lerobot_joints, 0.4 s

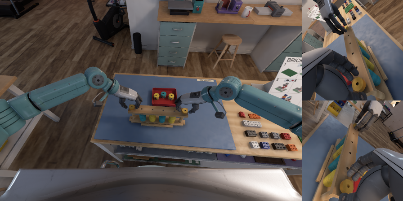R joints 41 52 -60 109 71 -53 -24, 399 -165 163, 0 -1 -100, 37 93 -1, 36, tips 15 21 124, 24 72 125, 7 73 125. L joints 53 39 -70 97 80 -56 -36, 421 98 165, 0 1 -100, -13 99 1, 36, tips 16 -21 124, 24 -72 126, 7 -72 125. Torso joints 442. Base. Head 0 56. Camera 102 0 687, 56 0 -83, 0 -100 0
{"right_j1.pos": 40.6, "right_j2.pos": 51.5, "right_j3.pos": -59.5, "right_j4.pos": 108.8, "right_j5.pos": 71.1, "right_j6.pos": -52.8, "right_j7.pos": -23.5, "right_grip.pos": 38, "right_thumb_x.pos": 14.6, "right_thumb_y.pos": 21.1, "right_thumb_z.pos": 123.9, "right_index_x.pos": 23.5, "right_index_y.pos": 72.0, "right_index_z.pos": 124.8, "right_middle_x.pos": 6.6, "right_middle_y.pos": 72.9, "right_middle_z.pos": 124.9, "left_j1.pos": 53.3, "left_j2.pos": 38.9, "left_j3.pos": -70.3, "left_j4.pos": 96.6, "left_j5.pos": 80.3, "left_j6.pos": -55.9, "left_j7.pos": -35.9, "left_grip.pos": 38, "left_thumb_x.pos": 15.5, "left_thumb_y.pos": -21.0, "left_thumb_z.pos": 124.3, "left_index_x.pos": 23.8, "left_index_y.pos": -72.4, "left_index_z.pos": 125.7, "left_middle_x.pos": 6.6, "left_middle_y.pos": -72.5, "left_middle_z.pos": 125.3, "t1.pos": 441.8, "forward.pos": 0.0, "left.pos": 0.0, "turn_left.pos": 0.0, "pan.pos": -0.1, "tilt.pos": 56.0}

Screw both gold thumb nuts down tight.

{"right_j1.pos": 54.5, "right_j2.pos": 39.1, "right_j3.pos": -66.5, "right_j4.pos": 84.8, "right_j5.pos": 98.5, "right_j6.pos": -79.7, "right_j7.pos": -84.6, "right_grip.pos": 38, "right_thumb_x.pos": 14.7, "right_thumb_y.pos": 20.8, "right_thumb_z.pos": 123.9, "right_index_x.pos": 23.5, "right_index_y.pos": 72.1, "right_index_z.pos": 124.8, "right_middle_x.pos": 6.5, "right_middle_y.pos": 73.0, "right_middle_z.pos": 124.9, "left_j1.pos": 29.9, "left_j2.pos": 32.2, "left_j3.pos": -50.8, "left_j4.pos": 114.5, "left_j5.pos": 25.3, "left_j6.pos": -71.2, "left_j7.pos": 28.0, "left_grip.pos": 39, "left_thumb_x.pos": 15.7, "left_thumb_y.pos": -20.9, "left_thumb_z.pos": 124.3, "left_index_x.pos": 23.8, "left_index_y.pos": -71.9, "left_index_z.pos": 125.8, "left_middle_x.pos": 6.6, "left_middle_y.pos": -73.0, "left_middle_z.pos": 125.3, "t1.pos": 442.5, "forward.pos": -0.1, "left.pos": 0.0, "turn_left.pos": 0.0, "pan.pos": -0.1, "tilt.pos": 56.0}
